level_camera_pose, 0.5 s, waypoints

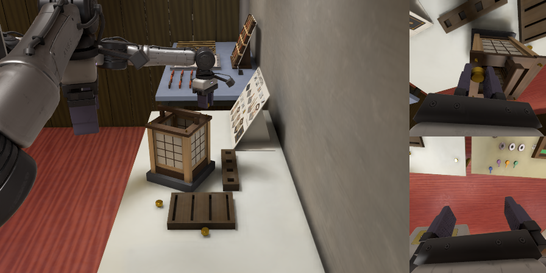R -208 264 612, 0 100 0, 24 0 -97, 94. L -5 551 1369, 0 100 -1, -55 -1 -83, 25. Base. Camera 854, -1 45 89, 100 2 0
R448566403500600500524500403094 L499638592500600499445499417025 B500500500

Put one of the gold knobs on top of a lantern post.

L499643593500600499445500416016
